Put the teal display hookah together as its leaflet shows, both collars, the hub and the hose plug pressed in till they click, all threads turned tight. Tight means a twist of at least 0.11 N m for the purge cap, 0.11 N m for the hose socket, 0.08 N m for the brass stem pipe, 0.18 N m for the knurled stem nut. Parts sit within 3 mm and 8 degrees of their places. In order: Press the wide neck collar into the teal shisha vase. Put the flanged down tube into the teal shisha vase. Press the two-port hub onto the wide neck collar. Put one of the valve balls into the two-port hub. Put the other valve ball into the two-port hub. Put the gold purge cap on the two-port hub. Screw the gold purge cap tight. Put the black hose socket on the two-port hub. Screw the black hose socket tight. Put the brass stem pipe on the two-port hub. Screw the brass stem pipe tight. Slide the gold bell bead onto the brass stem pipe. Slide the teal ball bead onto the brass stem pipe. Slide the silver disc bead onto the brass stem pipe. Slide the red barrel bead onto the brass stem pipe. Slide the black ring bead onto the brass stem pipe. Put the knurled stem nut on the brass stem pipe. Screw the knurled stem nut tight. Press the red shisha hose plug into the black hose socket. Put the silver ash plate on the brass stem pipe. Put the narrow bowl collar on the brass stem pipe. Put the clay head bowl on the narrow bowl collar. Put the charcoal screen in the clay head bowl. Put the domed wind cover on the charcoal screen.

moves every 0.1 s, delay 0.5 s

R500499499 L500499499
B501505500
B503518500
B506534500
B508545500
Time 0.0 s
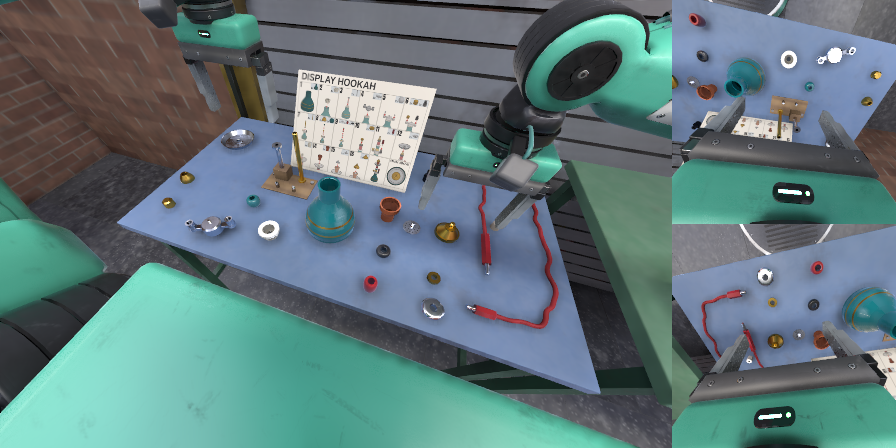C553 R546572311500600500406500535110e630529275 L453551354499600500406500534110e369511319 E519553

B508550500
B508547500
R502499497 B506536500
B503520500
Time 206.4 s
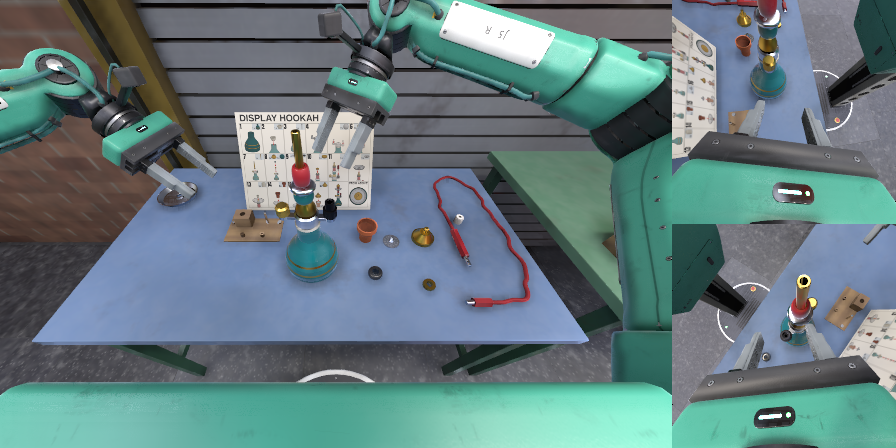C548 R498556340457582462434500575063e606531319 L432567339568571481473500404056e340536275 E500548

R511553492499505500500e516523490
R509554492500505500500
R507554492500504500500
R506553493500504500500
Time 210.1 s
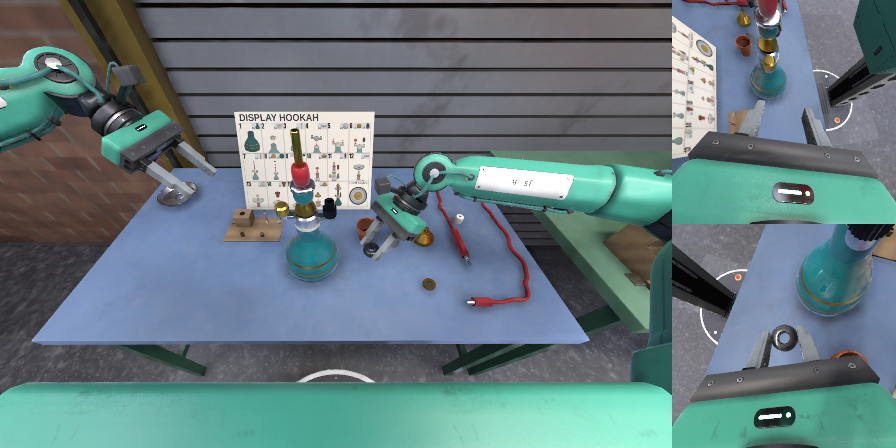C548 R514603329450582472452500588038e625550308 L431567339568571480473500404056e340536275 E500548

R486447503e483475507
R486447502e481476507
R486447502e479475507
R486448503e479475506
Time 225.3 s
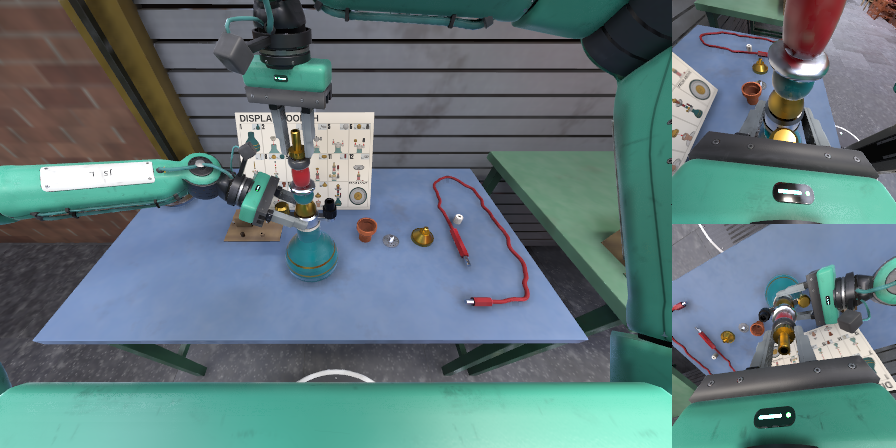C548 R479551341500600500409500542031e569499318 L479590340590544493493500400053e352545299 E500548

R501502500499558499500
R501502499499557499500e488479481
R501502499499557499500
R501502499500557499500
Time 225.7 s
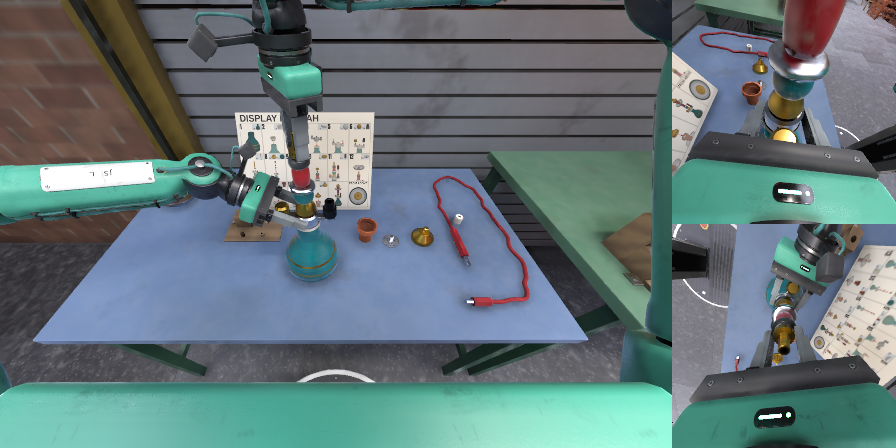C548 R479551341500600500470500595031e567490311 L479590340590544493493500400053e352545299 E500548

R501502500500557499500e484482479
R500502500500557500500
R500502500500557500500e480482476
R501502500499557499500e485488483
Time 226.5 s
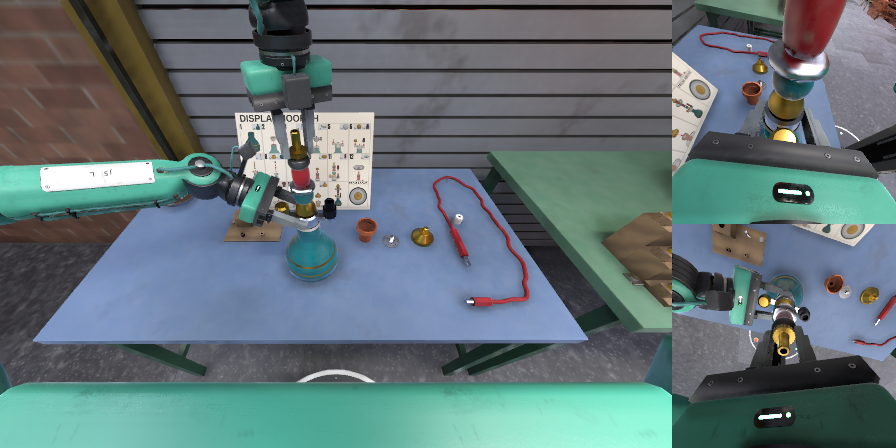C548 R479551341500600500598500522031e557474294 L479590340590544493493500400053e352545299 E500548

R500501500499557499500e497500500
R500501500499556499500e497500500 L500507500
R501501500499546500500
R501501499499533500500
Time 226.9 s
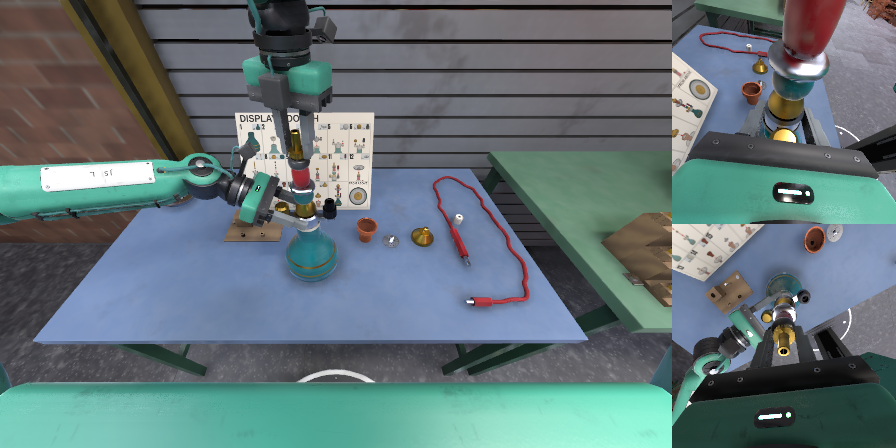C548 R480551341500600500582500442031e555472292 L479590340590544493493500400053e352545299 E500548

R500501499500518500500
hold
hold
R501500500
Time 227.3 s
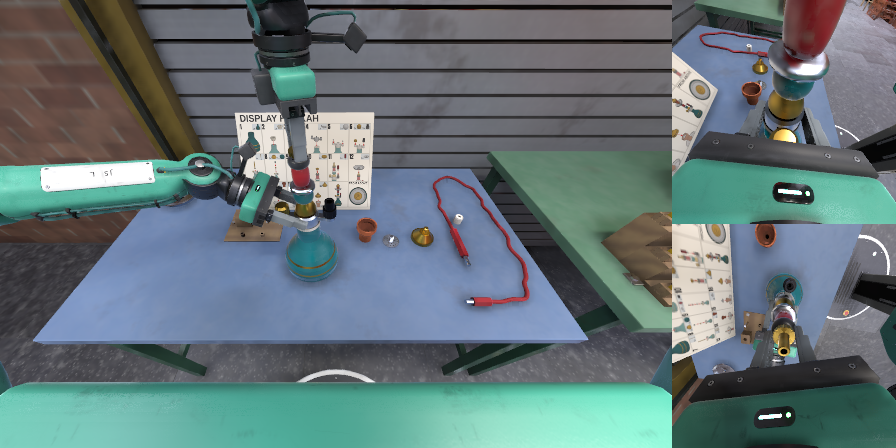C548 R480551341500600500519500402031e554471290 L479590340590544493493500400053e352545299 E500548

hold
hold
hold
hold
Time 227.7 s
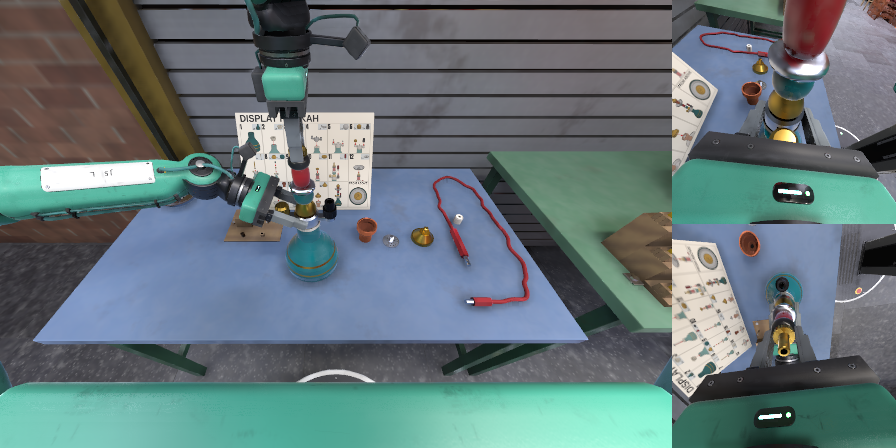C548 R480551341500600500503500400030e552470288 L479590340590544493493500400053e352545299 E500548

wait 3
R501500500500498500511
R501500500500489500500
R500501500500477500500
R500501500500462500500
R501500499500450500500
R502499500500445500500
R501500500501444500500
R501500499501445500500e513519521
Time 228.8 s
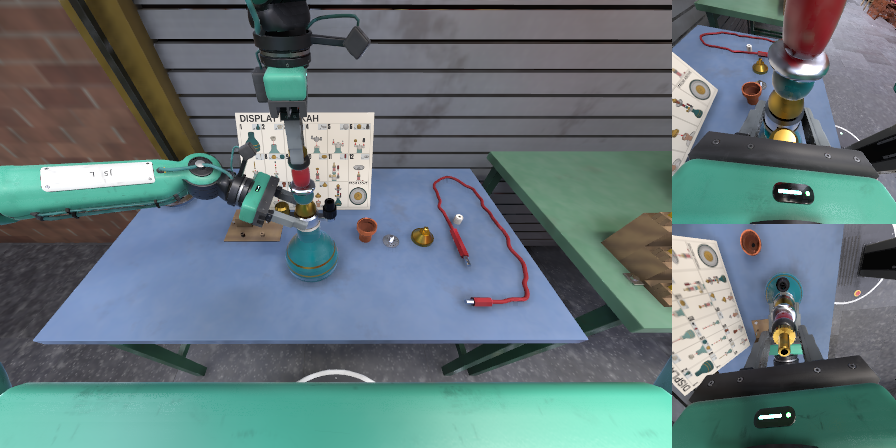C548 R480551341500600500514500401041e554472290 L479590340590544493493500400053e352545299 E500548

R501499499500444500500
R501499500500444500500e510520520
R501500500500445501500
R501500499500444501500
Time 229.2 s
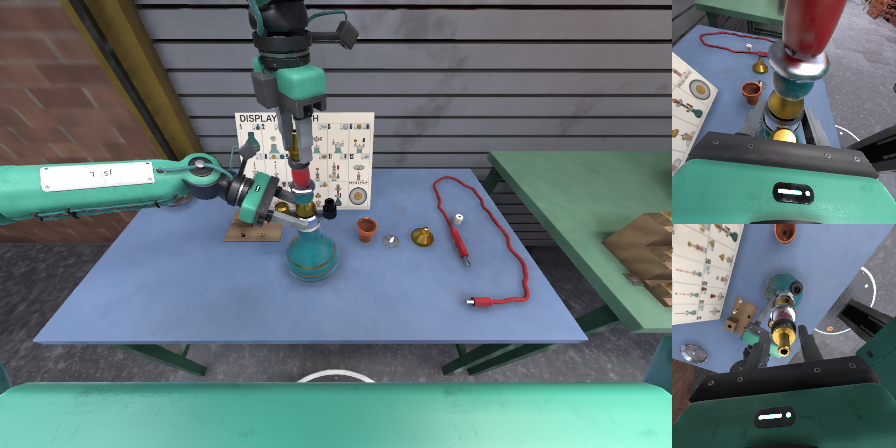C548 R480551341500600500576500435041e561479300 L479590340590544493493500400053e352545299 E500548

R501500499500444500500e506521518
R501500500500445500500
R500500500500444500500
R501500500500445501500e504520514
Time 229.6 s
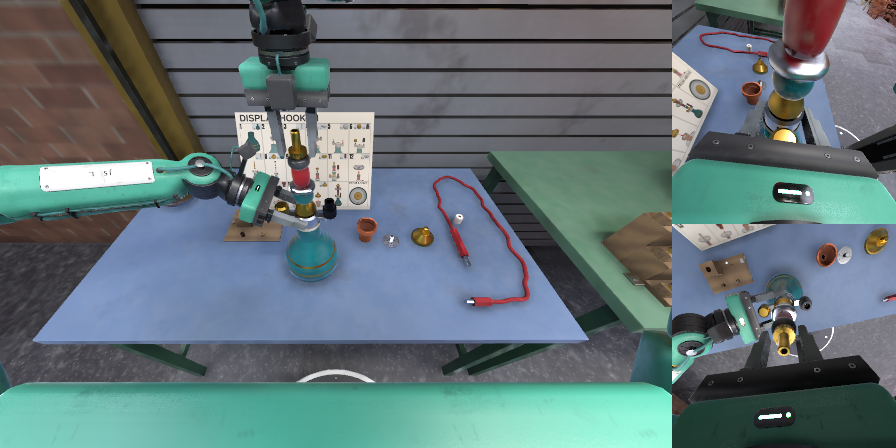C548 R480551341500600500599500512041e566487309 L479590340590544493493500400053e352545299 E500548

R501500499500444501500
R501499499501444500500
R501500500501444500500e501519512
R501500500500444501500
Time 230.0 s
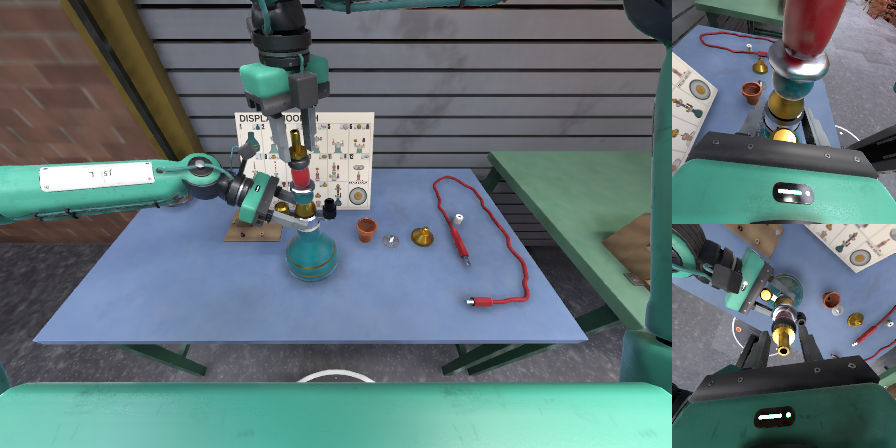C548 R480551341500600500559500581041e568497316 L479590340590544493493500400053e352545299 E500548

R501499500500444500500
R501500500500445500500e498518510
R500500499500444500500
R501500499500444500500
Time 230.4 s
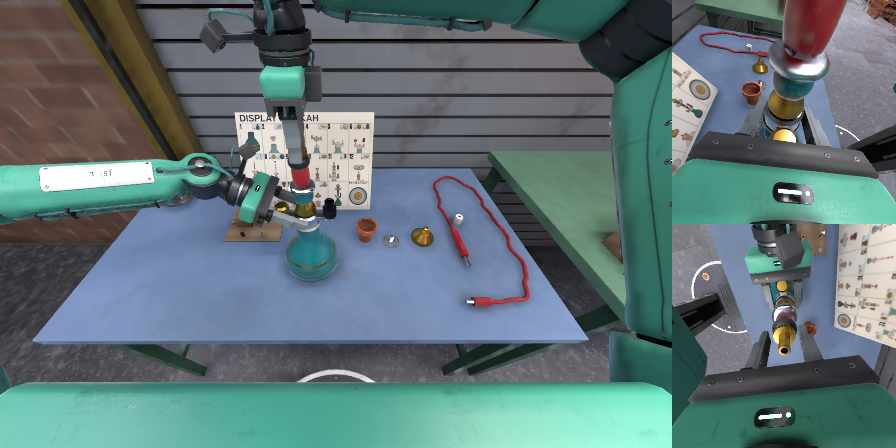C548 R479551341500600501481499598041e569504321 L479590340590544493493500400053e352545299 E500548

R501500500500446500500e498516508
R501500500500456500500e499507503
R501499500500470500460e501495497
R500499499500494500460
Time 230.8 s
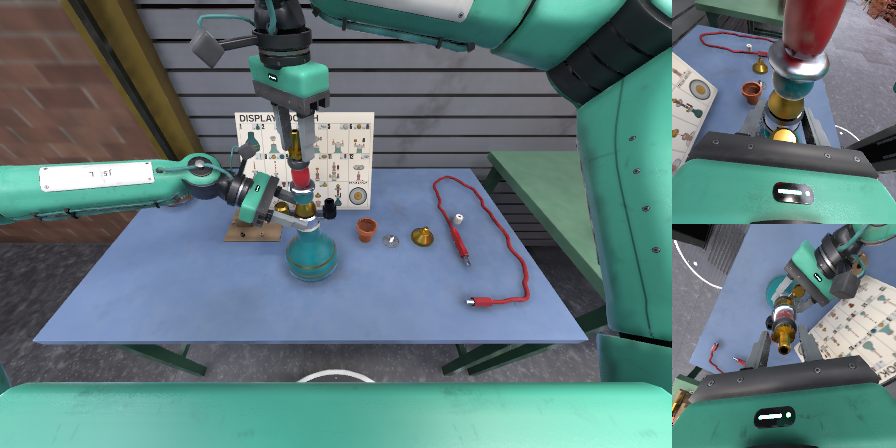C548 R480551341500600500415500553041e569512325 L479590340590544493493500400053e352545299 E500548

R501499499500518500464e502489495
R501499500500537500500
R501500500500548500500
R501500500500553500500e501483491
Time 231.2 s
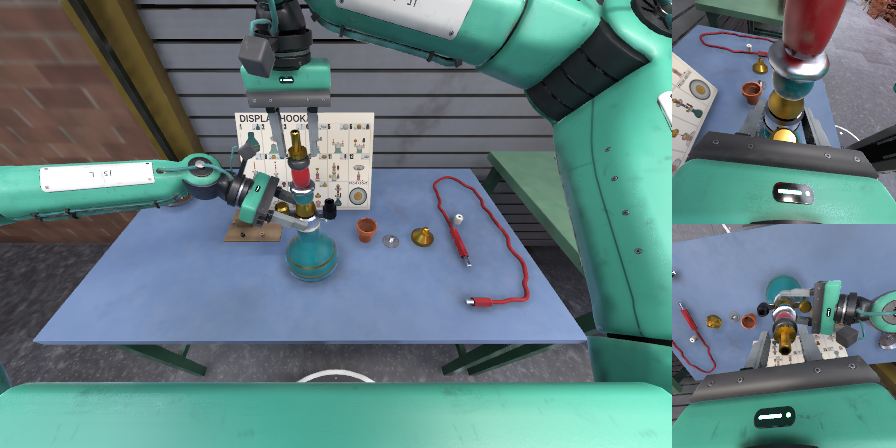C548 R480551341500600500401500485041e569515327 L479590340590544493493500400053e352545299 E500548

R501500500500553500500
R501500499500553500500
R501500500500553500500e499483489
R501500500499553500500
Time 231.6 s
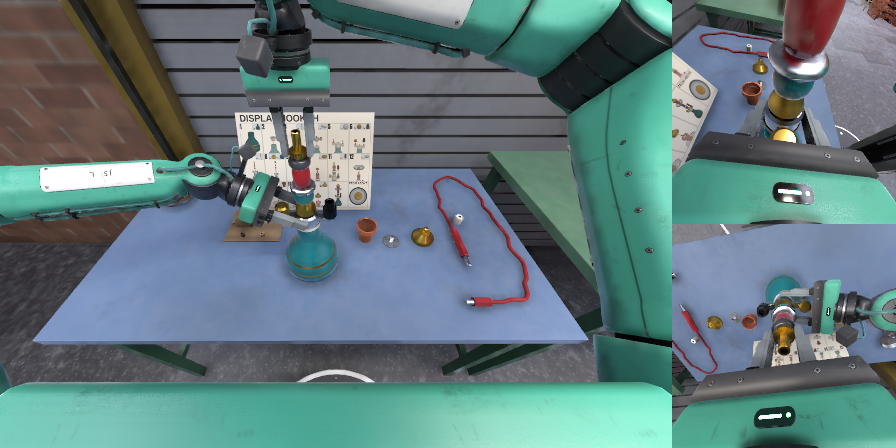C548 R479551341500600500401500516031e569510324 L479590340590544493493500400053e352545299 E500548

R501500500499553500500
R501500499499553499500e496481487
R501500499499550499500
R501500499500538499500
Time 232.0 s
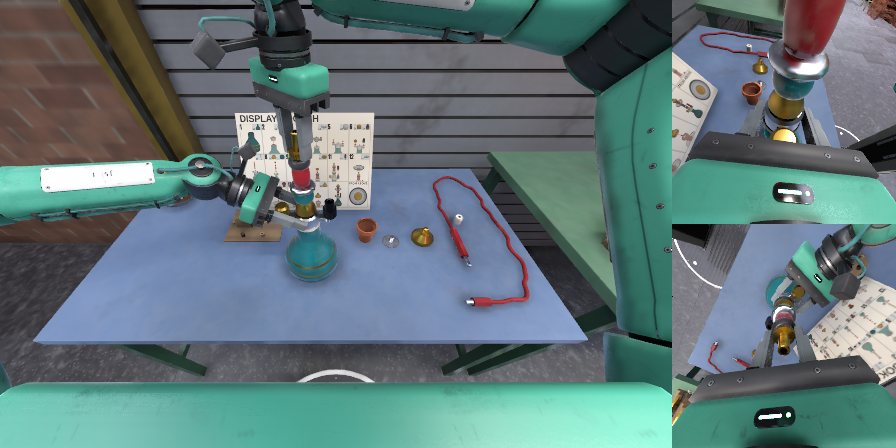C548 R479551341500600500441500581031e570502320 L479590340590544493493500400053e352545299 E500548

R501500500500526500500
R501500500500519500500
R501500500500517500500
R501500499500517500500
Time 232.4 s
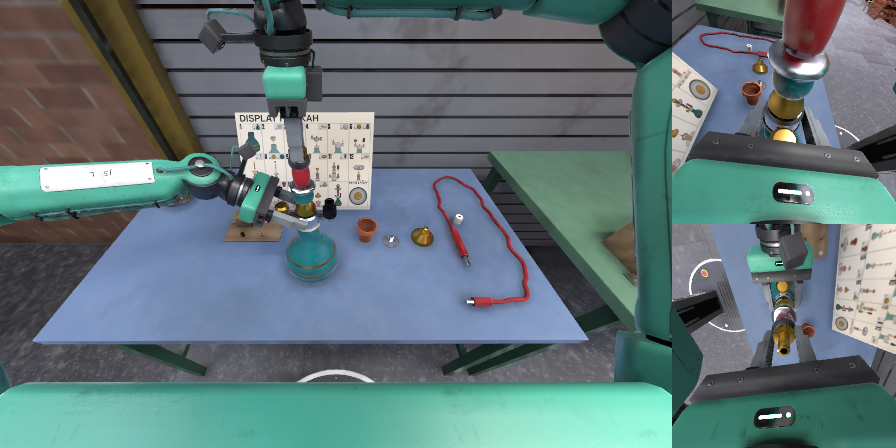C548 R479551341500600500515500599031e568494314 L479590340590544493493500400053e352545299 E500548

R501500500500520500500e496492493
R501500500499532500500
R501500499499545500500
R501500499500551500500e490481483
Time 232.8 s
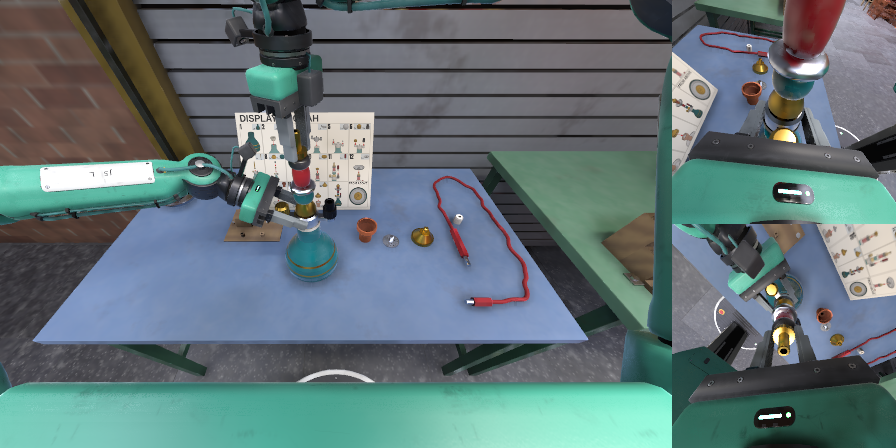C548 R480551341500600500551500586031e568491312 L479590340590544493493500400053e352545299 E500548

R500500500500553500500
R500500500499553499500
R501500500499553500500e485482480
R501500500500553500500 L500508500
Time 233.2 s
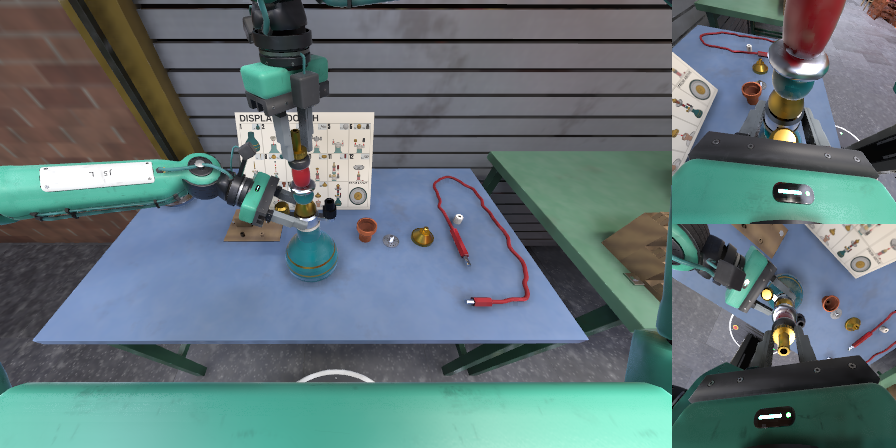C548 R480551341500600500581500559031e566486308 L479590340590544493493500400053e352545299 E500548

R501501499500553499500
R501501500500552499500
R501501500499552499500e490494490
R501501500499553499500e496500498
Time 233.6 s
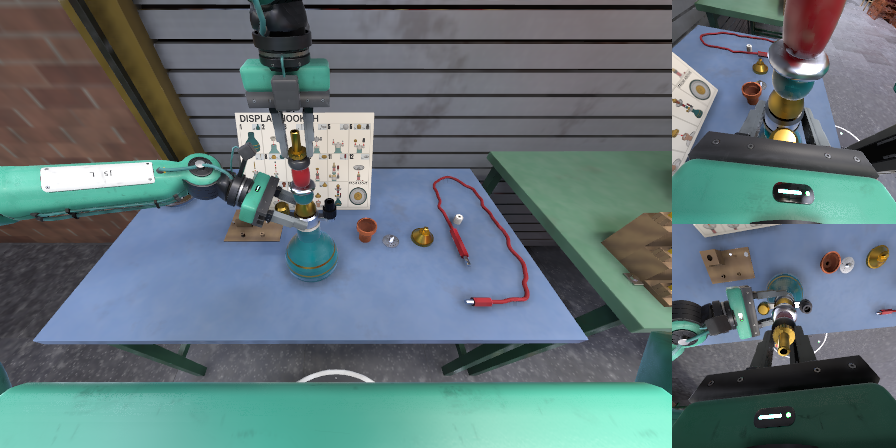C548 R479551341500600500599500485031e561478299 L479590340590544493493500400053e352545299 E500548

R501501500499551500500
R501501500499538500500
R500501499499525499500 L500507500
R500501500499519499500
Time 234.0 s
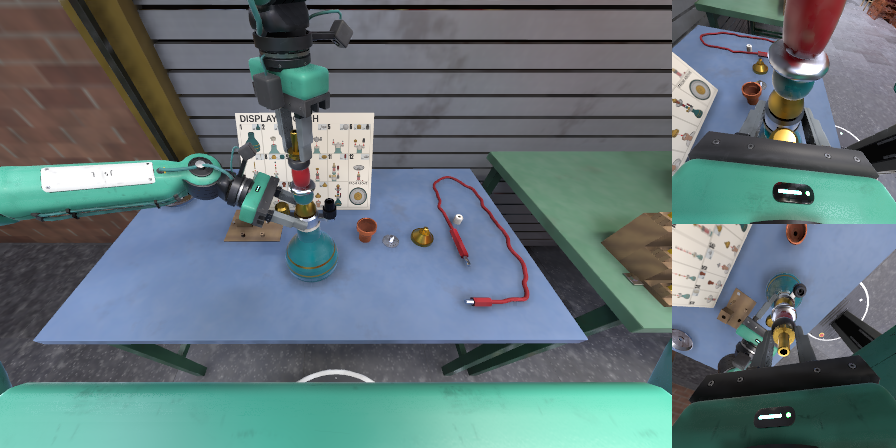C548 R480551341500600500560501420031e555472291 L479590340590544493493500400053e352545299 E500548

R501501500500517500500
R501501500500517500500
R500501500500518500500
R500501500500521500500
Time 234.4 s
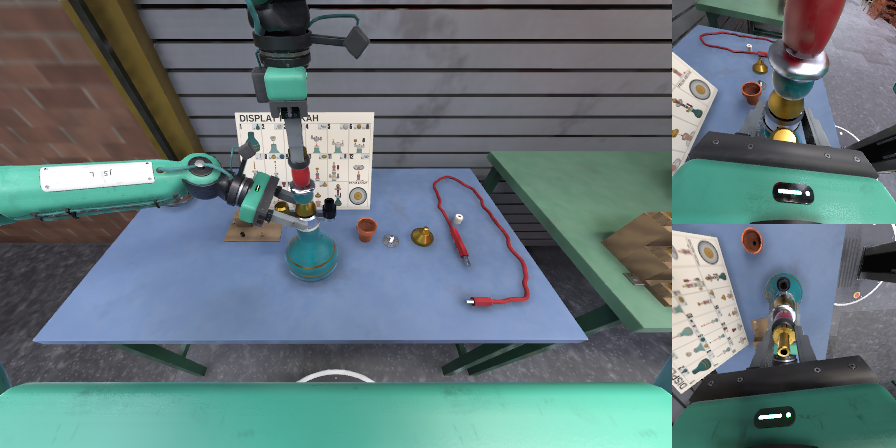C548 R480551341500600500500500400031e551470287 L479590340590544493493500400053e352545299 E500548

R501501500500523500500
R500501500500516500500
hold
hold
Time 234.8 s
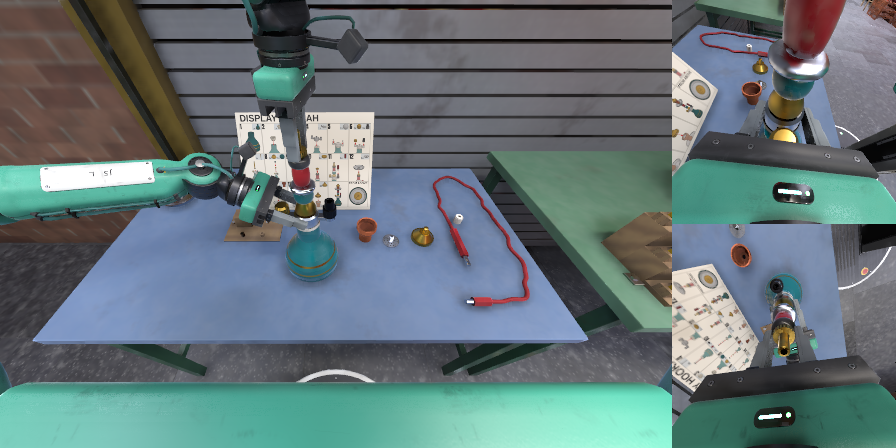C548 R480551341500600500473500404030e547468284 L479590340590544493493500400053e352545299 E500548

R501500500500500500500
hold
hold
hold
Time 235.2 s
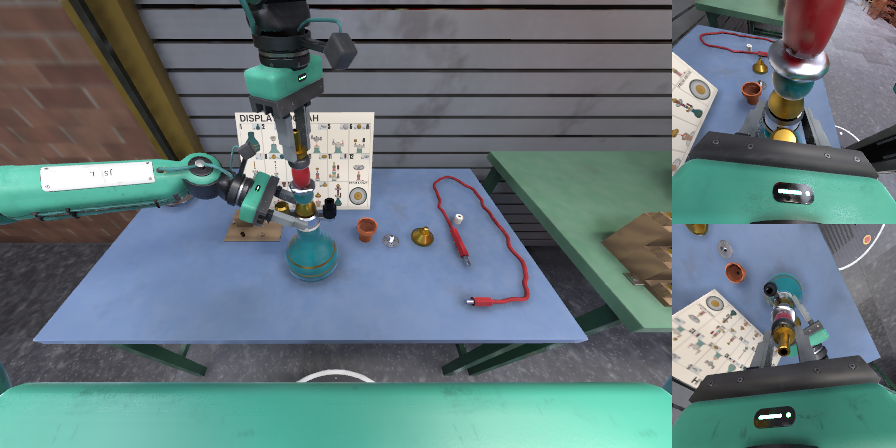C548 R480551341500600500449500414030e544467281 L479590340590544493493500400053e352545299 E500548

R501500500500500500500
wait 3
R501500500500498500511
R501500500500488500500 L500508500
R500501500500476500500
R501501500500463500500
R501500499500453500500
R501499499500448501500 L500507500
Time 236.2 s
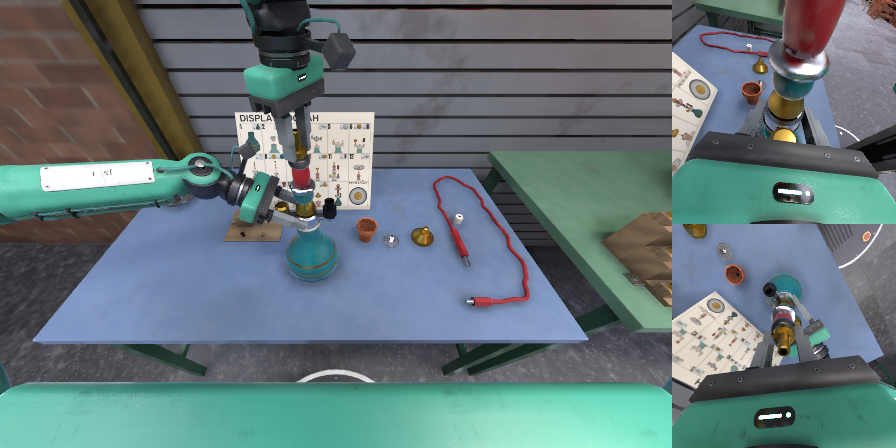C548 R480551341500600500449500414030e544467281 L479590340590544493493500400053e352545299 E500548

R501499500500447501500
R501500500500446500500
R501500499501447500500e514517522
R501500499501447500500
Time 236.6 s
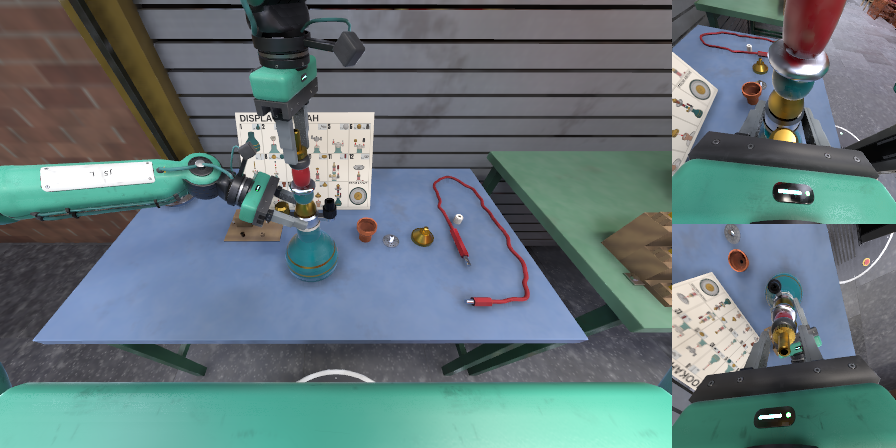C548 R480551341500600500488500401041e551470288 L479590340590544493493500400053e352545299 E500548

R501499499500447500500
R501499500500447500500
R501500500500447501500e510519520
R501500500500447501500
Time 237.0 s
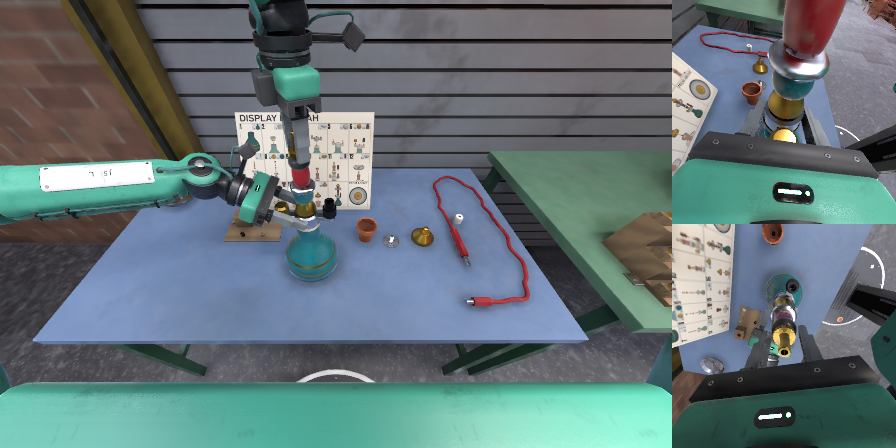C548 R479551341500600500562500421041e560477298 L479590340590544493493500400053e352545299 E500548

R501500499500447500500
R501500499500447500500
R500500500500447501500e505519515
R500500500500447501500
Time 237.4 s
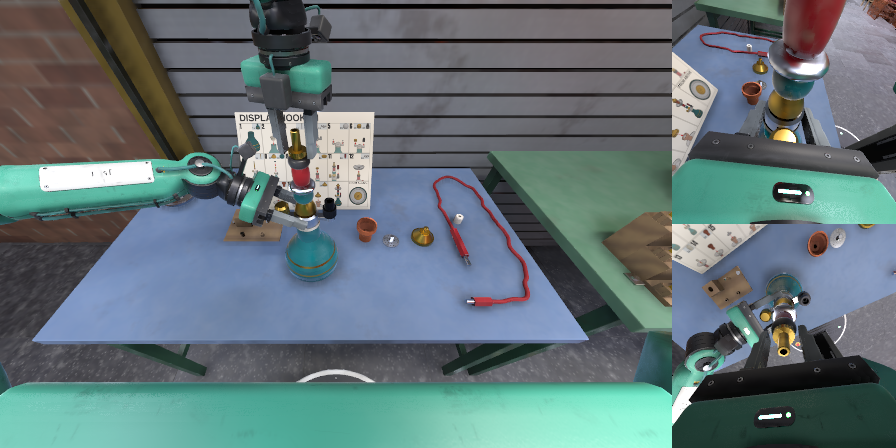C548 R480551341500600500599500488041e565485306 L479589340590544493493500400053e352545299 E500548

R501500499501447500500
R501500500501447500500
R501500500500447500500e502519513
R501500500500447500500
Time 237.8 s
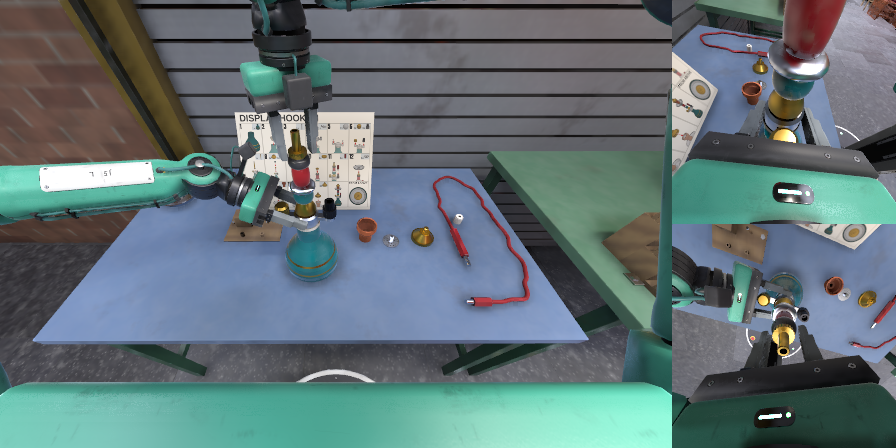C548 R480551341500600500579500562041e568493314 L479590340590544493493500400053e352545299 E500548

R501499499500447501500
R501500499500447501500e500518510
R501500500500450500500
R501500500500461500500
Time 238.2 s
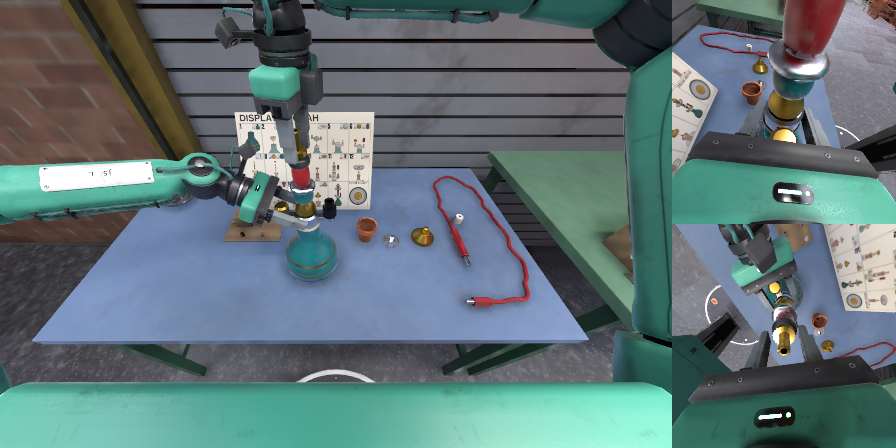C548 R479551341500600500512500599041e569502319 L479590340590544493493500400053e352545299 E500548

R501500500500474500500
R501500500500481500500
R500500499500483500500
R501499499500483500500
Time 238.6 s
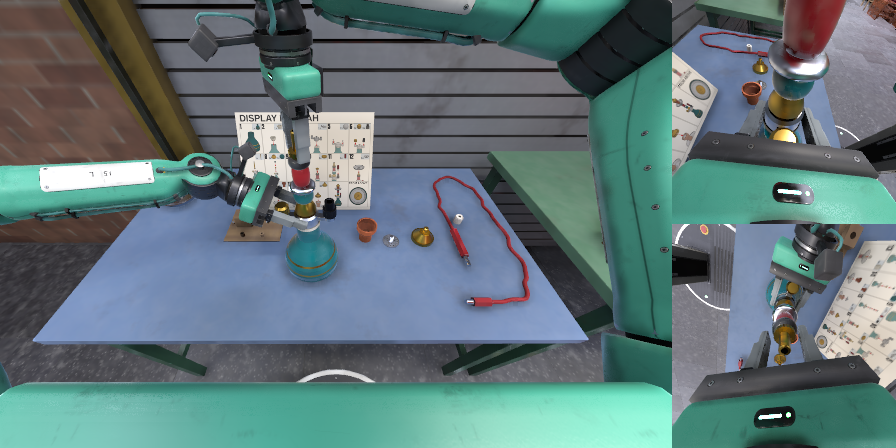C548 R480551341500600500439500579041e569509324 L479589340590544493493500400053e352545299 E500548

R501499500500480500500e500504502
R501500500500468500500
R501500500501457501500
R501500499500459501500e499508504
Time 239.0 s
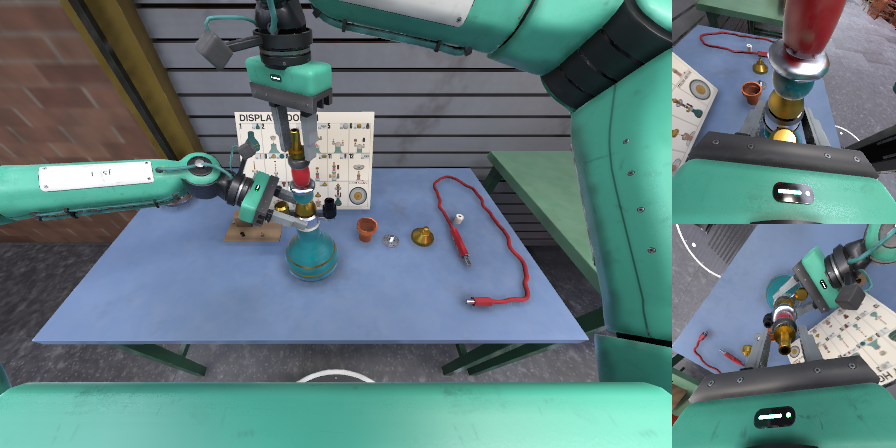C548 R479551341500600500413500550041e569512325 L479589340590544493493500400053e352545299 E500548

R501500500500472500460e500493497
R500499500500495500460
R501500500500518500468
R501500500500537500500e501488494
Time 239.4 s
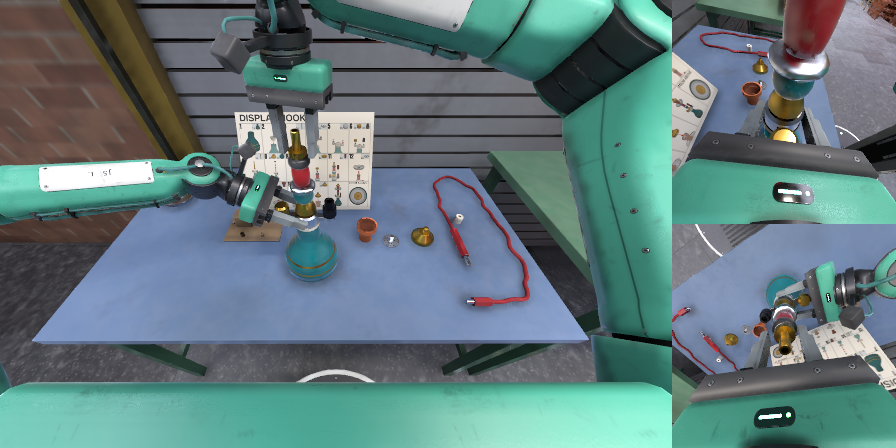C548 R480551341500600500401500512041e569516327 L479590340590544493493500400053e352545299 E500548

R501500499500548499500
R501500499500553499500
R502500500500553500500e501483491
R502500500499553500500
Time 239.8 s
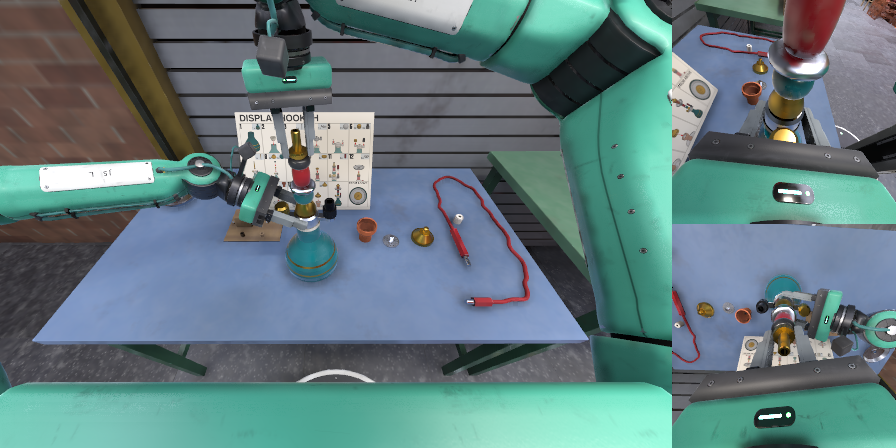C548 R479551341500600500401500486030e569513326 L479590340590544493493500400053e352545299 E500548

R501500500499553499500
R501500500499554499500e497481488
R501500499499553499500
R501500499499553499500
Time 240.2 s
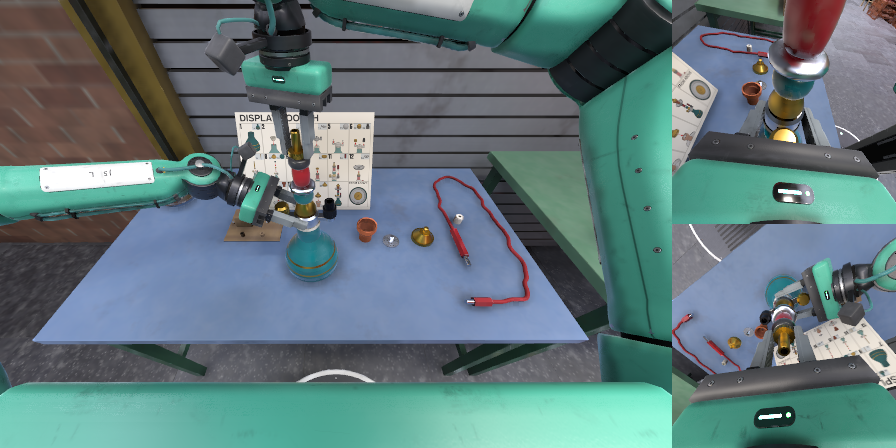C548 R479551341500600500415500553030e570506322 L479590340590544493493500400053e352545299 E500548

R501500499499552499500
R501500499499552499500e494481485
R501500499499550499500
R501500499499539499500
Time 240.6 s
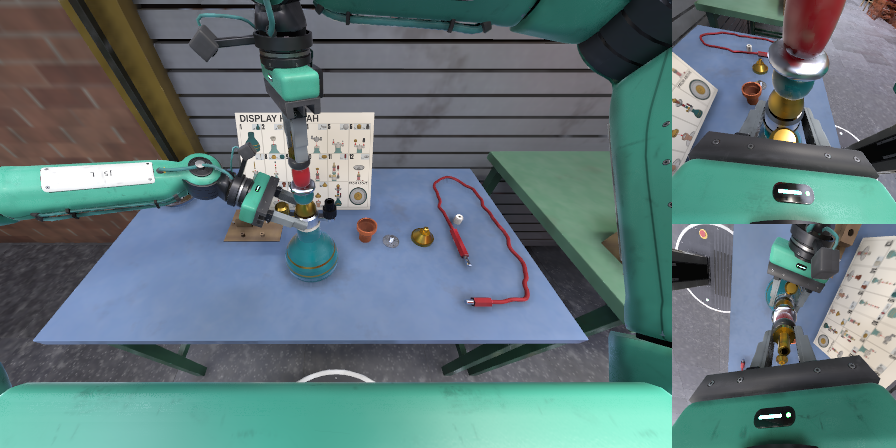C548 R479552341499600500477500597030e569498317 L479590340590544493493500400053e352545299 E500548

R501500500500526500500
R501500500500519500500
R501500500500517500500
R501500500500517500500
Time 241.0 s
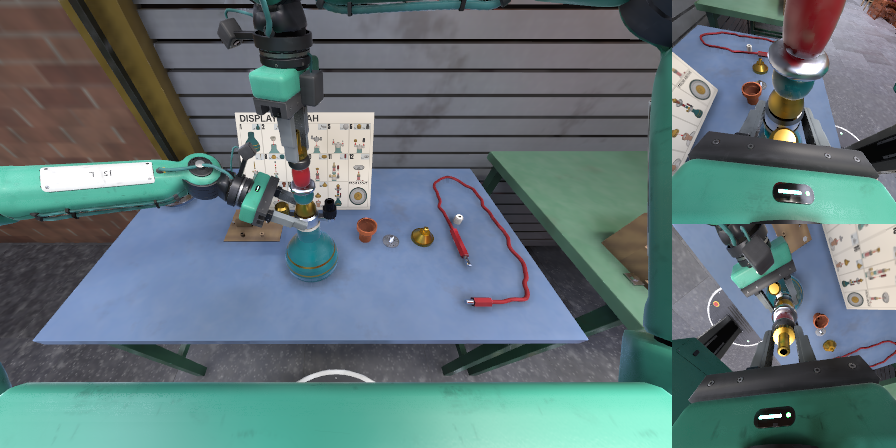C548 R479551341500600500551500586030e567490311 L479590340590544493493500400053e352545299 E500548

R501500499500520500500
R501500499500532500500e493487488
R501500499499545500500
R500501499499551500500
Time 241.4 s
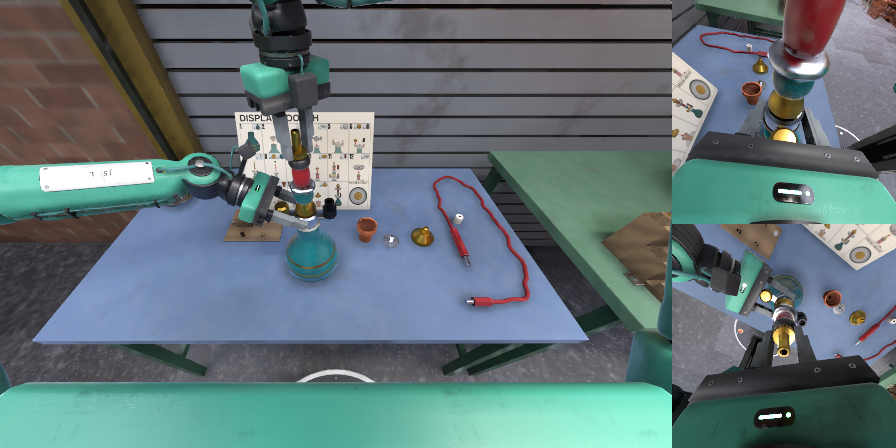C548 R479551341500600500580500560030e566487309 L479590340590544493493500400053e352545299 E500548

R500501500499552500500e485482480
R501501500500553500500
R501501500500553499500
R501501500500553499500 L500508500
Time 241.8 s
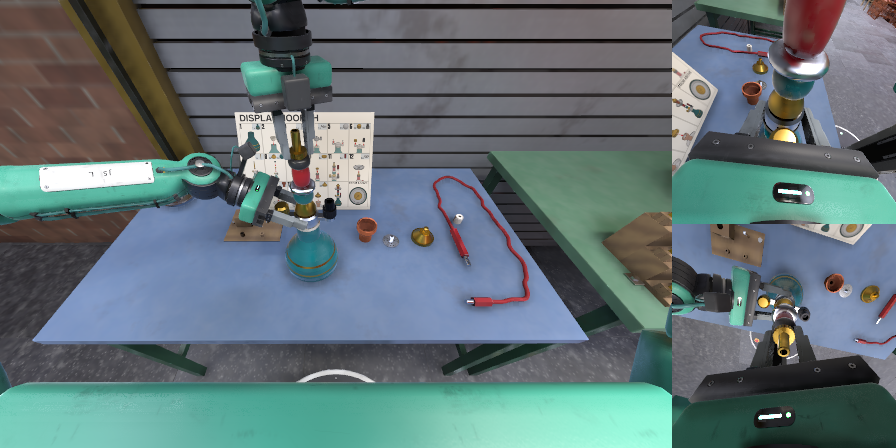C548 R480551341500600500597500523030e564482304 L479590340590544493493500400053e352545299 E500548

R501501500499553499500e488493488
R501501500499553499500e495499497
R501501500499552500500
R501501499499553500500
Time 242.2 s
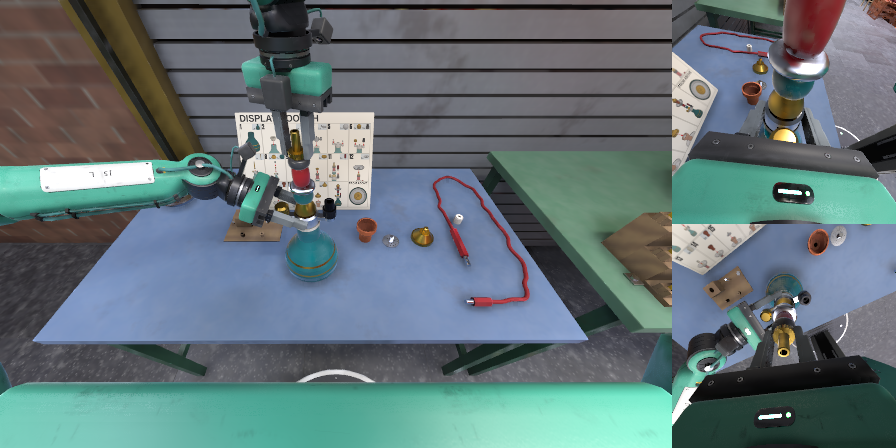C548 R480551341499600500586501449030e557474295 L479590340590544493493500400053e352545299 E500548

R500501499499551499500 L500507500
R500501500499543499500
R500501500499532500500
R501501500500517500500
